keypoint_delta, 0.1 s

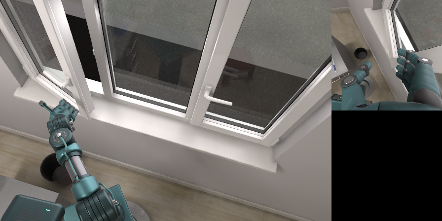R -388 1231 602, -25 76 60, 66 -33 68, 62, tips 0 -48 145, 35 32 147, 12 32 147, -12 32 147, -35 32 147. Camera 2418, 6 89 46, 100 -6 0

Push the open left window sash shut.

R481505508550515504530512485t500511500i500497500m500497500r500497500l500497500
